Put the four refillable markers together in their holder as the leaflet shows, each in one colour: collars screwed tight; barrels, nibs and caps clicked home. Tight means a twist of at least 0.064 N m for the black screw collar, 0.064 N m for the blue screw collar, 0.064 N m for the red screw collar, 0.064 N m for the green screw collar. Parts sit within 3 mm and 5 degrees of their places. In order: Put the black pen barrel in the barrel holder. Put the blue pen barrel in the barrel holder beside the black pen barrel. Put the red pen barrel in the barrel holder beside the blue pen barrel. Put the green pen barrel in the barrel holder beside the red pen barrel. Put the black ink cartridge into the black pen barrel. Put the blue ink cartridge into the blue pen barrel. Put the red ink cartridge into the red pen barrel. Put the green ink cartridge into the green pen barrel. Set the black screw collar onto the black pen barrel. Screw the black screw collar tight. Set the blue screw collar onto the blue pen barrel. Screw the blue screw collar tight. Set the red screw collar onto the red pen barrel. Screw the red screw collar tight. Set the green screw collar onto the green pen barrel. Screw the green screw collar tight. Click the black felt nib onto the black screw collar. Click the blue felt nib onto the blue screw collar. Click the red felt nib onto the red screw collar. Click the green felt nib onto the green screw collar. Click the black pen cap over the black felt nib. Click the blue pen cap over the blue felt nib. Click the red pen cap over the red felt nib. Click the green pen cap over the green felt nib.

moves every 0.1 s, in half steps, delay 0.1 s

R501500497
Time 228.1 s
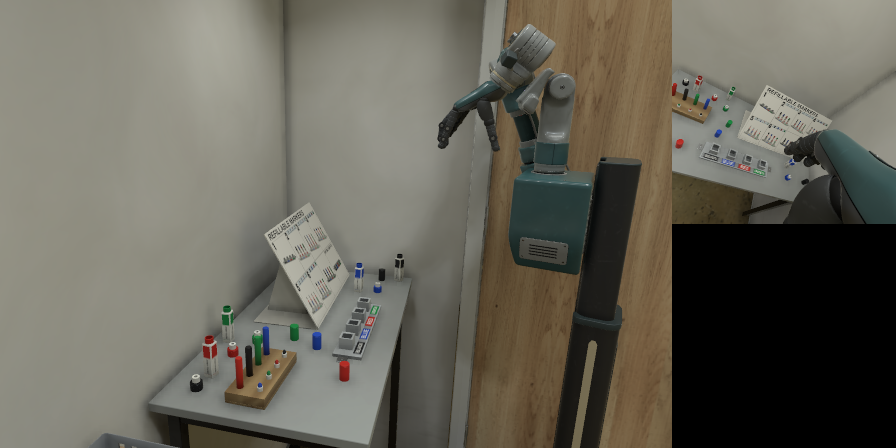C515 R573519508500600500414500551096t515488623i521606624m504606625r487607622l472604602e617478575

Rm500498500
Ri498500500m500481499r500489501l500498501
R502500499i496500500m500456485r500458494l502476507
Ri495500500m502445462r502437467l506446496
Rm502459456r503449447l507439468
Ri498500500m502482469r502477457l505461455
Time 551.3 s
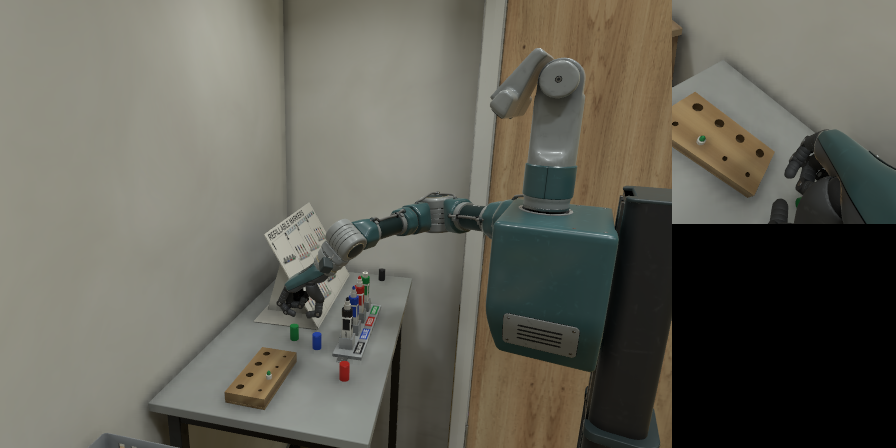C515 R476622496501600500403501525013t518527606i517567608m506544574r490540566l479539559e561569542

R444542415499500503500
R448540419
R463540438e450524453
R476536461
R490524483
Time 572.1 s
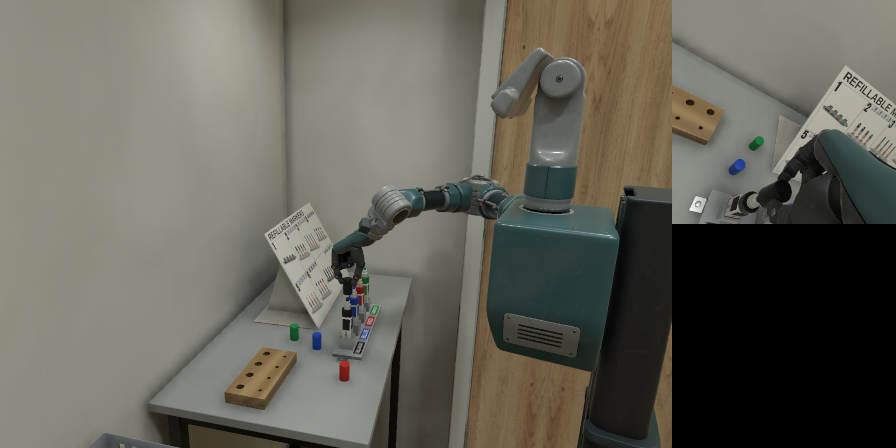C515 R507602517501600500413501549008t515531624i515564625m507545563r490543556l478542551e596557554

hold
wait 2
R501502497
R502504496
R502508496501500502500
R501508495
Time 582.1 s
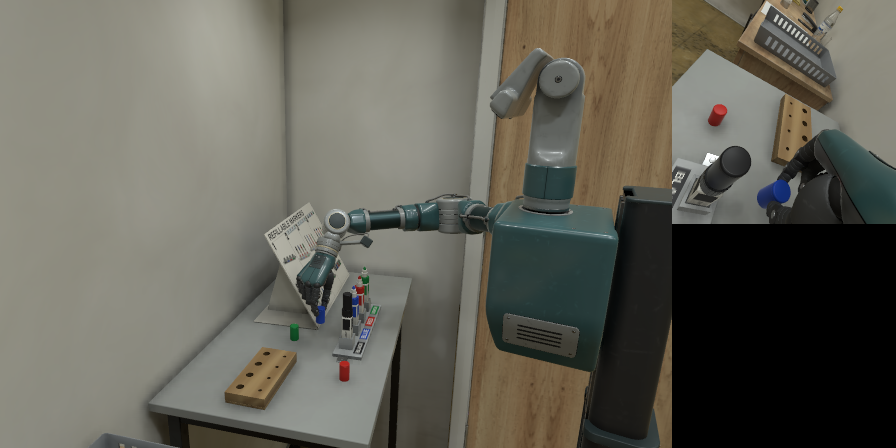C515 R493615523500600501446500416008t515530624i515563625m506544566r491540558l479540553e583567551

R557416536499518498500
R565430542499520498500
R572442545499522498500m500501498r499501499l500501499e582470508
R566464539499520498500
R548490529499514498500
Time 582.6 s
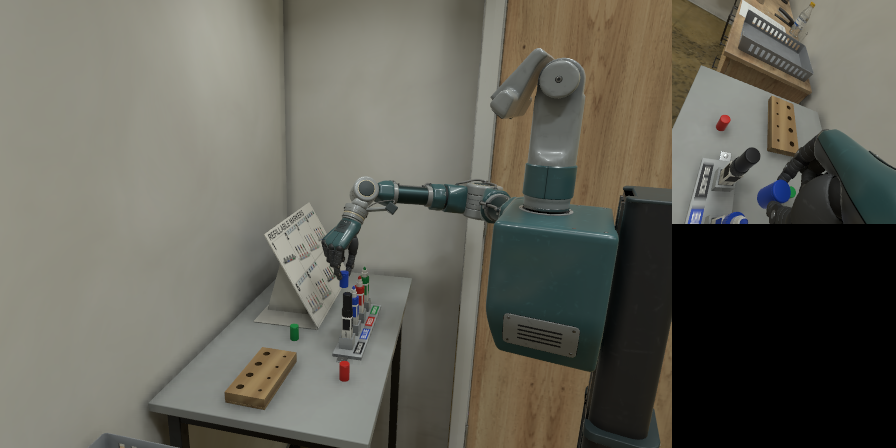C515 R508601533500600500433500426009t515530624i515563625m506545563r490541557l478541552e603560554

R528506516499508498500r500502499
R510506505
hold
R501500497502500499500
hold
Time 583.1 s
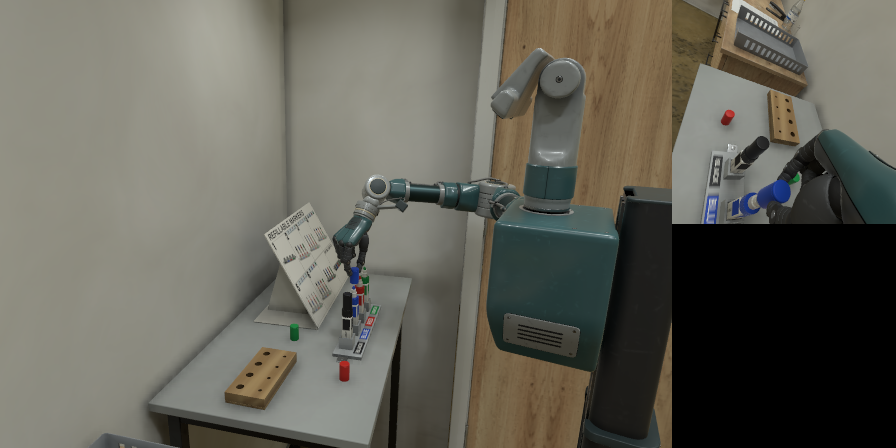C515 R512602535501600499430500428009t515530624i515563625m506545563r490543556l478541551e607560554

hold
R501500497
R501504497
R498506497
R498508497498500501500
R498506497
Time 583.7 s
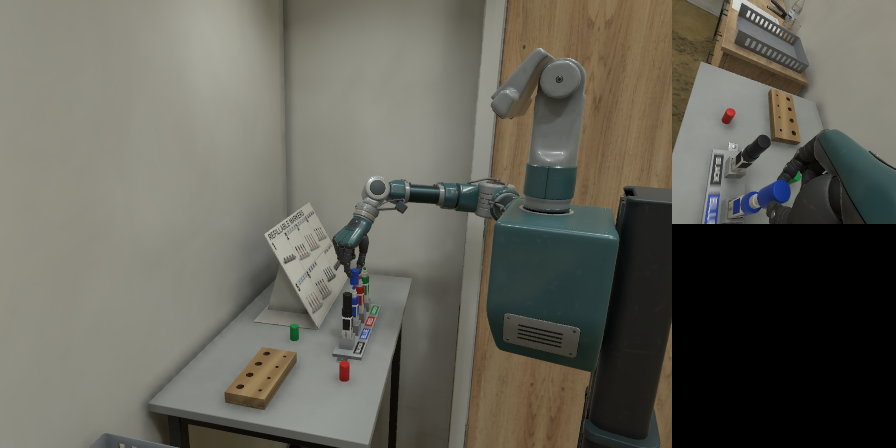C515 R511604535501600499430500428009t515530624i515563625m506545563r490543556l478541551e607560554

R501506497
R501508497499500498500
R501510497
R501510497
R501510497
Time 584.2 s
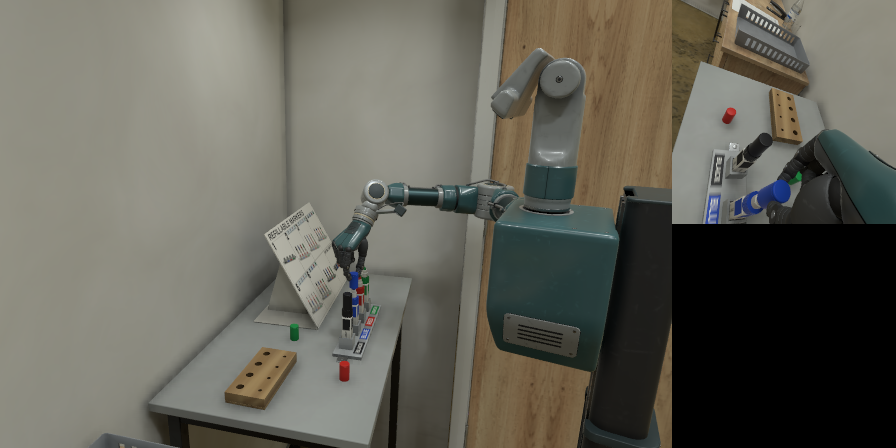C515 R511606535501600498430500428009t515530624i515563625m506545563r490543556l478541551e606561554

R501510497
R501510497
R501510497
R501510497
R501510497
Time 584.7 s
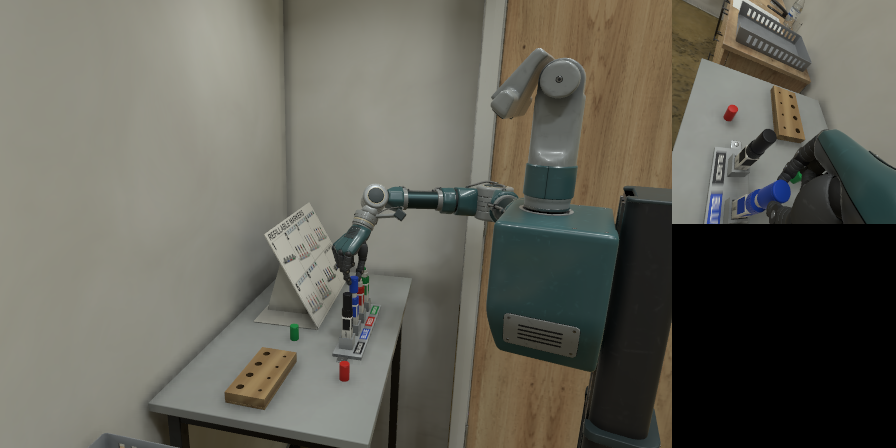C515 R511609535501600498430500428009t515530624i515563625m506545563r490543556l478541551e606562554

R501510497
hold
R501502497
hold
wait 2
Rt503520493i503481493m500500501
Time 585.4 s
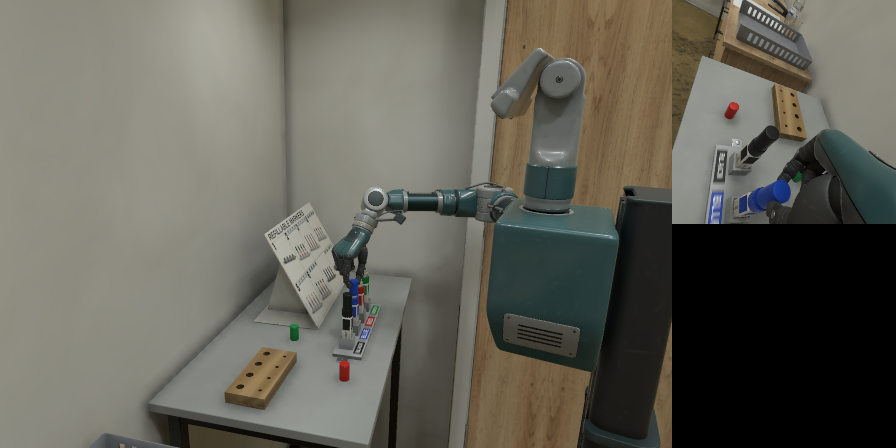C515 R511611536501600498430500428009t515530624i515563625m506545563r490543556l478541551e606563554

R501500495t504528489i505474489
R501506495i505473488
R502512496t503528489i505472488m500500499
R502514496
R502516496
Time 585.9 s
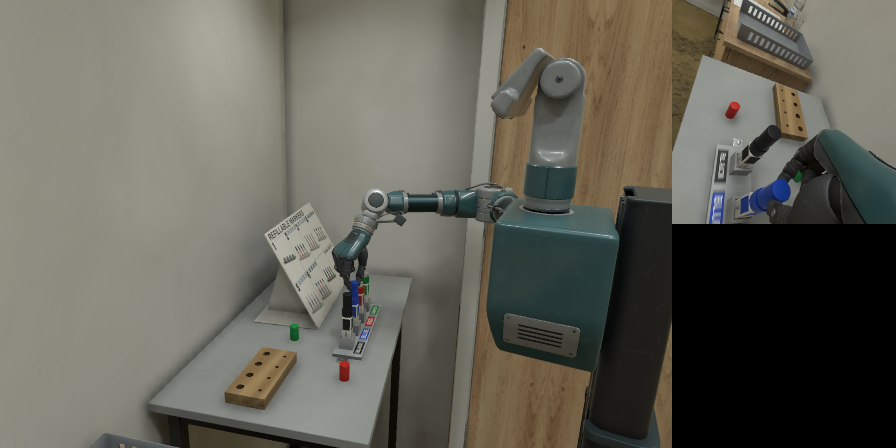C515 R511612535501600498430500428008t515531623i517562625m506545563r490543556l478541551e607563554

hold
hold
hold
R503506498t502515495i501485495
R503500498t499500500i500499500
Rt500499500i500501500
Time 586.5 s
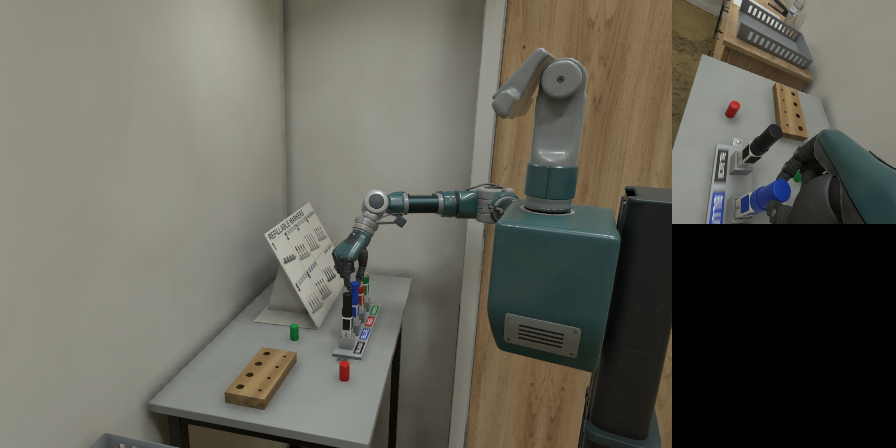C515 R511612535501600498430500428010t515529624i516563625m506545562r490543556l478541551e607563554

R501500497t500499500i501501500
Rt500499500i500502500
R502496496t500498500i500502500
R501474495t500492500i499508500m500499504r500500503l500499502
R498450489t500492500m500499506r500499504l500498505
R494438464501506502500m500500506r500496505e501478502
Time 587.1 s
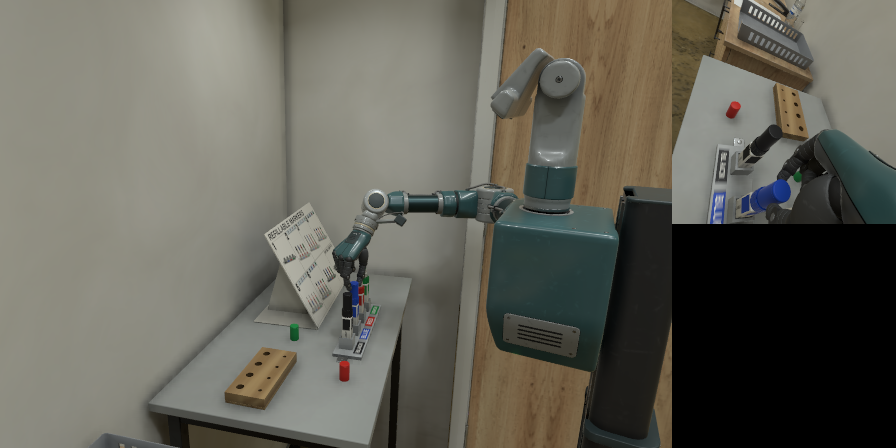C515 R511609535501600498430500429018t515524624i516569625m506544565r490543558l478541552e607562554

R492444432501510502500i499502500m500500506r500498505e498480501
R489462406503514501500t500500501m500500506r500500504l501500502e487484501
R486484392502516499500r500501503e482492501
R484502388500516500500r500500502l501500502e471496502
R485512390501516502500m500500501r500500502l500500502
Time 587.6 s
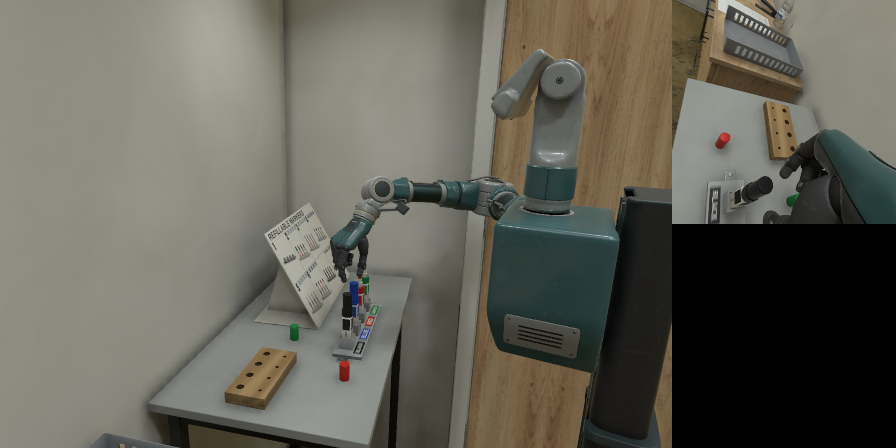C515 R509599515501600499423500436023t515520625i515573625m506543573r490541564l479539557e602558554

R488530395501516502500
R489544401501514502500r500500501
R490568415500512500500
R491584431500510500500
R494594452498508501500
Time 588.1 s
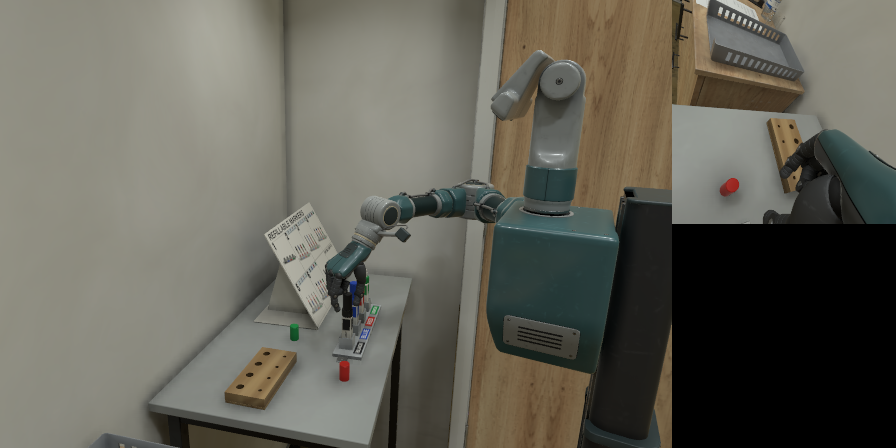C515 R505614489501600500415501447023t515521625i515573625m506543574r490540566l478539559e589563553

R499594468
R501580483501502502500
R501560490
R500532496
R501512497
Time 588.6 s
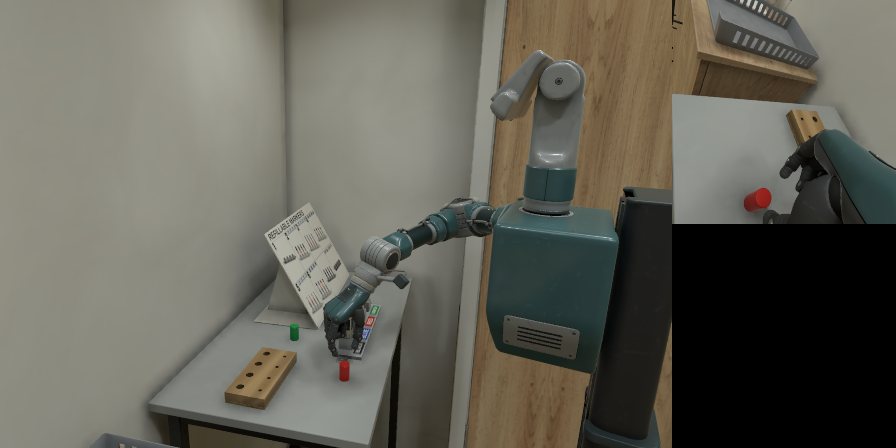C515 R504632485500600500414500449023t515521625i515573625m506543574r490540566l478539559e587573551

hold
hold
R501516497
R499532498e501508497
R501540497e500512496
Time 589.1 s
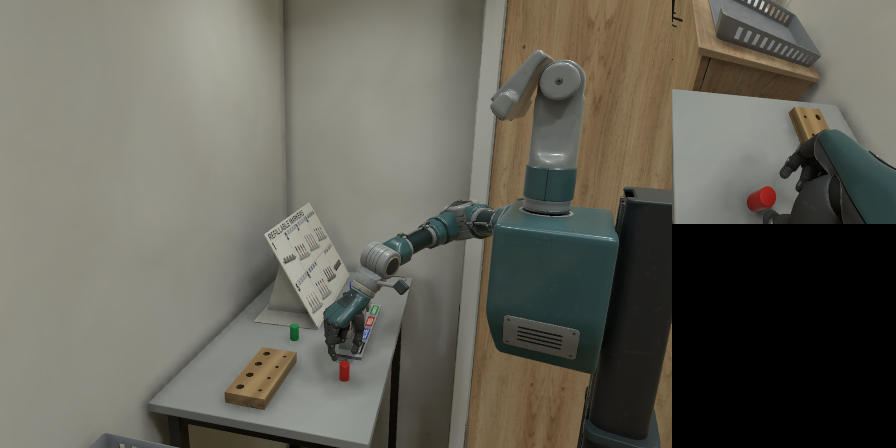C515 R504635485500600500414500449023t515521625i515573625m506543574r490540566l478539559e587574551

R501534497e501512497
R501522497
hold
hold
hold
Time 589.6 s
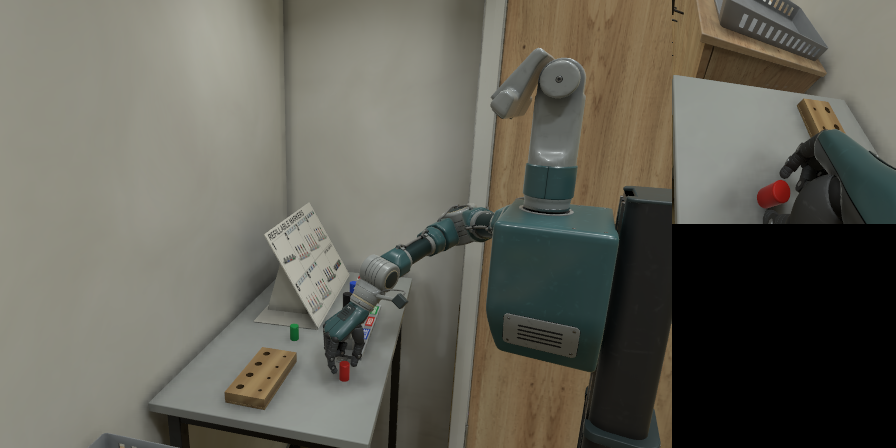C515 R504641485500600500414500449022t515521625i515573625m506543574r490540566l478539559e586576550

Rt500506500i499496500
hold
Rt500506500i500495500
Rt500506500i500495500
Rt500505500i500495500
Rt500505500i500495500
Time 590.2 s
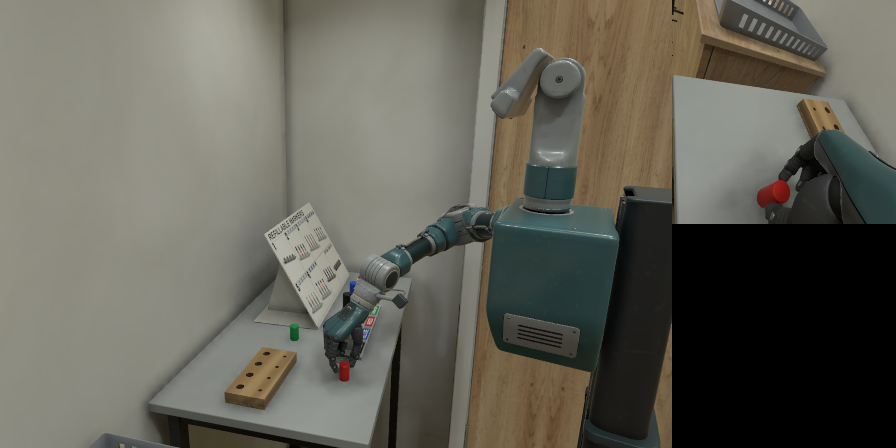C515 R504640485500600500414500449010t515530625i515566626m506543574r490540566l478539559e586576550

Rt500505500i500494500
Rt501504499i501496499
Rt501509497i502491497m500500498r500500498l501500499
Rt501514495i502487495m500500497r500500497l501500497
R502486499t501515495i502486496m500500497
R502460499m500500497r500500497
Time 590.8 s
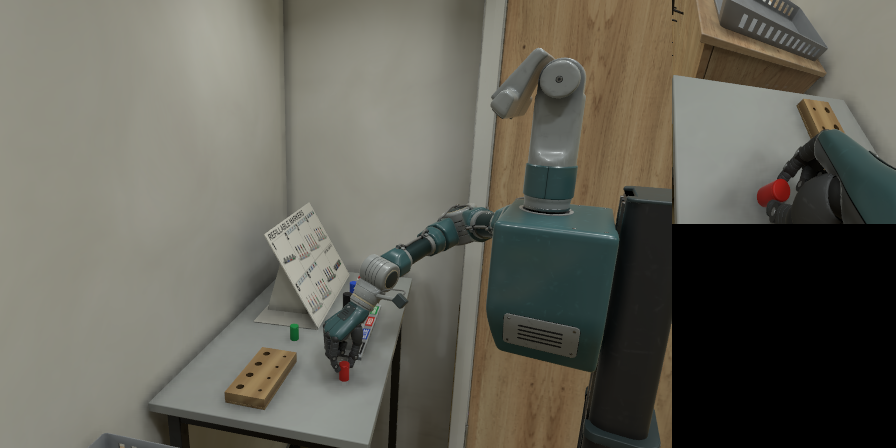C515 R504640485500600500414500449007t515532624i515564625m506544571r490540563l479539557e586576550

R501430502m500500497r500500497l500500498
R501408506m500500497l500500498
R503396517m500500497r500500497l500501498
R505392527
R508396540m500500497r500501497l500501498e534446510
